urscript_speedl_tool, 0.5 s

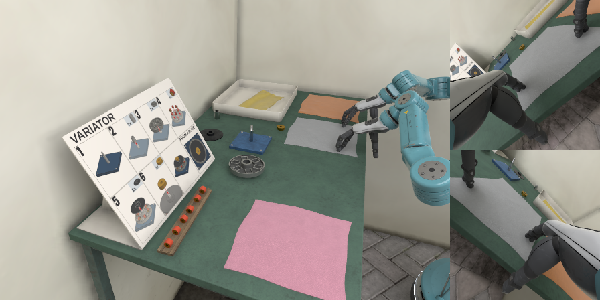R 526 553 1125, -6 100 2, -93 -6 37, 96, tips 15 -12 123, 21 106 124, 4 106 125. L 452 553 941, -5 100 2, 93 5 -37, 96, tips 15 13 123, 21 -101 126, 4 -106 125. Base. Camera 565, 0 50 86, 100 0 0

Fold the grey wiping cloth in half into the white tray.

speedl(in_tool([-0.001, -0.044, 0.000, 0.00, 0.00, 0.00]), a=5) # right
rq_move(0) # right
set_thumb([0.000, 0.000, 0.000]) # right
set_index([0.000, 0.000, 0.000]) # right
set_middle([0.000, 0.000, 0.000]) # right
speedl(in_tool([0.000, 0.045, -0.001, 0.00, 0.00, 0.00]), a=5) # left
rq_move(0) # left
set_thumb([0.000, 0.000, 0.000]) # left
set_index([0.000, -0.005, -0.001]) # left
set_middle([0.000, 0.000, 0.000]) # left
set_base([0.000, 0.000, 0.000])
